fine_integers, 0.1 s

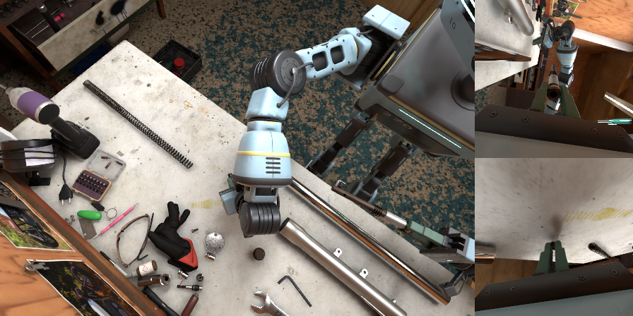R 559 -324 28, -33 -57 -76, 87 -50 0, 7. L 420 81 143, 17 -98 5, -1 5 100, 25. Camera 742 -214 779, -31 -18 -94, -61 79 5
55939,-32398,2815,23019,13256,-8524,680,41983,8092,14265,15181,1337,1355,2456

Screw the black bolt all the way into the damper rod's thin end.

55952,-32443,1976,23034,13239,-8557,0,41958,8051,14346,15114,1328,1360,0
